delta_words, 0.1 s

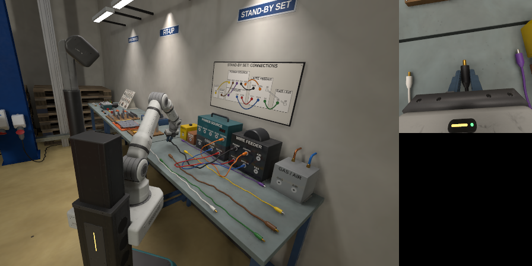R -219 558 1458, -28 88 39, 81 -1 59, 20. Base. Camera 616, 2 31 95, 100 -7 0

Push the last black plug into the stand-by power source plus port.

R right 25 up 35 near 23 cw 8 close 20 B500500500
